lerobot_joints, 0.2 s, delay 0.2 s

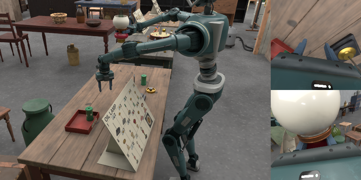R joints 96 28 -125 55 -141 -57 -118, 657 -81 401, 27 96 -1, 96 -27 1, 53. L joints 80 36 -109 64 -87 64 -11, 557 289 107, 0 0 -100, -63 -78 0, 61. Torso joints 441. Base. Camera -212 1355 805, 40 -78 -48, -89 -46 1
{"right_j1.pos": 95.8, "right_j2.pos": 28.0, "right_j3.pos": -125.3, "right_j4.pos": 54.8, "right_j5.pos": -140.7, "right_j6.pos": -57.1, "right_j7.pos": -117.6, "right_grip.pos": 48, "left_j1.pos": 80.0, "left_j2.pos": 36.3, "left_j3.pos": -108.6, "left_j4.pos": 63.5, "left_j5.pos": -86.6, "left_j6.pos": 64.4, "left_j7.pos": -11.1, "left_grip.pos": 55, "t1.pos": 440.7, "forward.pos": 0.0, "left.pos": 0.0, "turn_left.pos": 0.0}

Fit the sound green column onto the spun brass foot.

{"right_j1.pos": 95.9, "right_j2.pos": 28.2, "right_j3.pos": -125.3, "right_j4.pos": 55.2, "right_j5.pos": -140.6, "right_j6.pos": -57.0, "right_j7.pos": -117.8, "right_grip.pos": 45, "left_j1.pos": 79.8, "left_j2.pos": 27.0, "left_j3.pos": -108.6, "left_j4.pos": 66.6, "left_j5.pos": -89.6, "left_j6.pos": 65.1, "left_j7.pos": 1.6, "left_grip.pos": 55, "t1.pos": 440.9, "forward.pos": 0.0, "left.pos": 0.0, "turn_left.pos": 0.0}
